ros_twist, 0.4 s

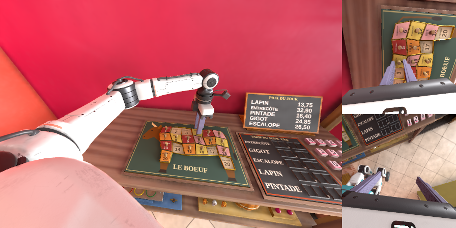R 335 -382 269, 0 0 -100, 0 -100 0, 128. L 554 183 46, 0 0 -100, -75 -66 0, 28. Base. Head 36 38. Camera 140 51 464, 64 46 -62, 59 -81 0

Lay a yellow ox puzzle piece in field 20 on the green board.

right_twist: {linear: {x: 0.000, y: 0.000, z: 0.000}, angular: {x: 0.00, y: 0.00, z: 0.00}}
right_gripper: {position: 0.128}
left_twist: {linear: {x: -0.029, y: 0.130, z: 0.061}, angular: {x: -0.04, y: -0.06, z: 0.34}}
left_gripper: {position: 0.029}
cmd_vel: {linear: {x: 0.000, y: 0.000}, angular: {z: 0.000}}
head: {pan: 0.00, tilt: 0.00}
